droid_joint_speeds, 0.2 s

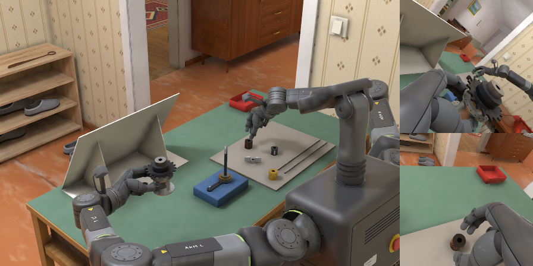R joints 113 49 -115 86 66 -57 90, 651 -320 81, 17 22 -96, 79 -61 0, 38, tips 15 20 124, 24 73 125, 7 74 125, -10 40 65, -22 39 57. L joints 123 73 -127 93 6 59 165, 452 240 223, -42 -89 -15, -90 43 0, 34, tips 14 -23 124, 23 -71 125, 6 -71 125, -10 -43 56, -22 -42 51. Torso joints 223. Base. Camera -465 872 991, 67 -56 -49, -65 -76 0

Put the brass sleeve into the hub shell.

[0.17, 0.36, 0.02, 0.92, -0.27, -0.30, 0.39, 0.60, 0.000, 0.000, 0.000, 0.000, 0.000, 0.000, 0.000, 0.000, 0.000, 0.000, 0.000, 0.000, 0.004, -0.001, 0.005, -0.05, -0.02, -0.01, -0.02, 0.02, 0.00, -0.05, 0.80, 0.000, 0.000, 0.000, 0.000, 0.000, 0.000, 0.000, 0.000, 0.000, 0.000, 0.000, 0.000, 0.000, 0.000, 0.000, 0.012, 0.000, 0.000, 0.00]
